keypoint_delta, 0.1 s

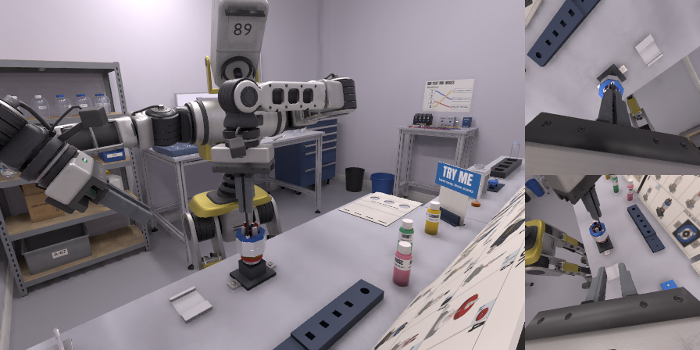R -197 172 404, 62 71 34, 48 0 -88, 22. L -41 214 518, 0 100 -1, -97 0 25, 3. Base. Camera 394, -1 28 96, 100 4 0

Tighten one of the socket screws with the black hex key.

R500500500500500499500500499 L500500500504500497496500503 B500500500
